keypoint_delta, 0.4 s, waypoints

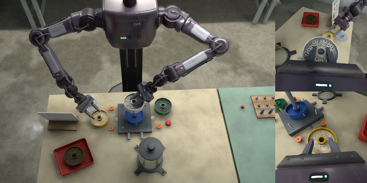R -262 1582 851, 66 64 -40, -52 0 -86, 50. L -26 1423 847, -72 64 -27, -35 0 94, 31. Base. Camera 1643, 0 84 54, 100 0 0

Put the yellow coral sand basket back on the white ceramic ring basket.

R518526490500501499499500499 L501576501510500470489500527 B500500500
